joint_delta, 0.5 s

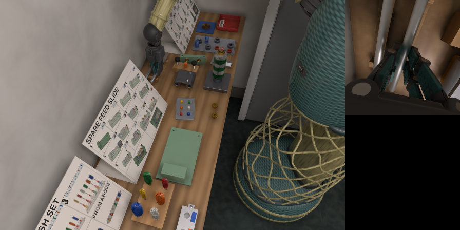R joints 120 42 22 103 -71 -41 -24, 714 -377 43, 1 1 -100, -89 46 0, 15. Torso joints 706. Base. Camera 694 617 1021, -2 -58 -82, -99 11 -5

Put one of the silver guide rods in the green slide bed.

R618500493612505455557485 T502 B500500500
